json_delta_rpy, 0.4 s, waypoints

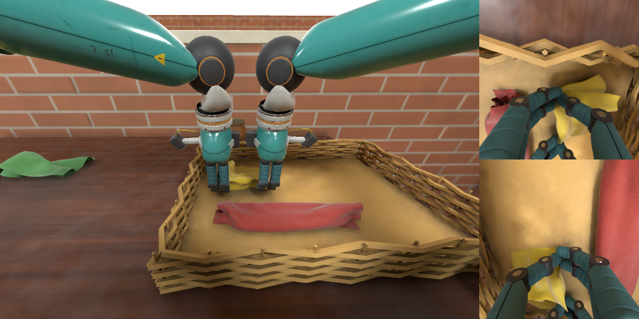R 502 -58 35, 18 0 -98, -98 -1 -18, 0, tips 0 -5 143, 12 4 145, -12 8 146. L 498 42 34, 17 0 -99, 99 2 17, 0, tips 0 5 143, 12 -4 144, -12 -8 146. Base. Head 0 29. Camera 199 0 259, 88 0 -48, 0 -100 0

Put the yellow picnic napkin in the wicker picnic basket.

{"right": {"position": {"x": -0.8, "y": 0.4, "z": 0.7}, "rotation": {"roll": -0.1, "pitch": 3.3, "yaw": 0.4}, "grip": 0.17, "thumb": {"thumb_x": 0.0, "thumb_y": -14.9, "thumb_z": 2.6}, "index": {"index_x": 0.0, "index_y": 14.1, "index_z": 2.5}, "middle": {"middle_x": 0.0, "middle_y": 10.9, "middle_z": 1.3}}, "left": {"position": {"x": -1.2, "y": -0.4, "z": 1.0}, "rotation": {"roll": 0.0, "pitch": 3.1, "yaw": -0.2}, "grip": 0.19, "thumb": {"thumb_x": 0.0, "thumb_y": 16.5, "thumb_z": 2.8}, "index": {"index_x": 0.0, "index_y": -14.8, "index_z": 2.6}, "middle": {"middle_x": 0.0, "middle_y": -11.6, "middle_z": 0.7}}, "base": {"forward": 0.0, "left": 0.1, "turn_left": 0.0}}
